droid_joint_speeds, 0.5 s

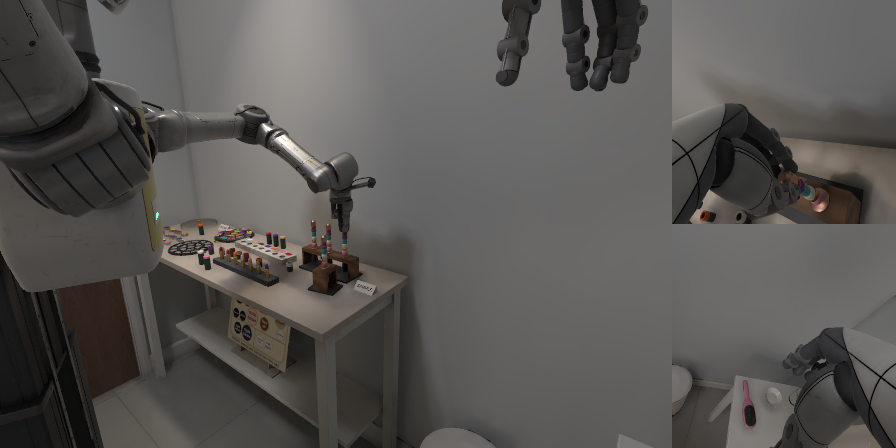R joints 26 125 -6 120 111 -59 34, 500 -454 1338, 0 0 -100, 100 0 0, 104, tips 9 -10 133, 25 112 135, 7 113 135, -11 113 131. L joints 81 57 -97 111 62 -94 145, 646 296 971, 0 0 -100, -34 -94 0, 8, tips 17 -40 134, 25 -64 135, 6 -64 135, -11 -43 69. Torso joints 782. Base. Camera 169 -697 1298, 39 88 -27, 91 -42 -2

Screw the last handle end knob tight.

[0.00, 0.00, -0.01, 0.00, -0.01, 0.01, 0.00, 0.00, 0.000, 0.000, 0.000, 0.000, 0.000, 0.000, 0.000, 0.000, 0.000, 0.000, 0.000, 0.000, -0.07, 0.38, -0.18, 0.26, -0.75, 0.88, -1.08, 1.00, -0.001, 0.003, 0.003, 0.000, 0.000, 0.000, 0.000, 0.000, 0.000, 0.000, -0.001, -0.011, 0.003, 0.000, 0.000, 0.000]
